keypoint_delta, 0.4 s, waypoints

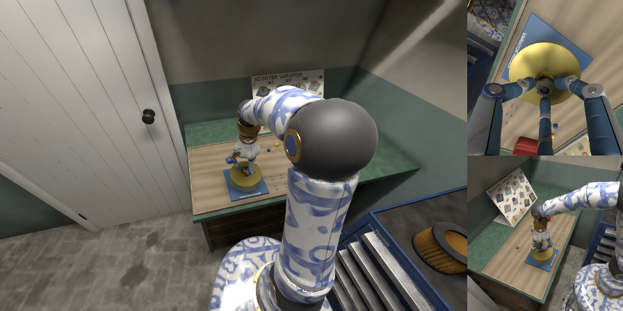R 49 538 444, 1 100 0, -29 0 96, 32, tips 0 -24 146, 21 12 147, -21 12 147. Base. Head -8 47. Camera 645, 0 73 69, 100 0 0

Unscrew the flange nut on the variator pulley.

R500499499461501510540501491i500500500m500500500 B500500500 E500500
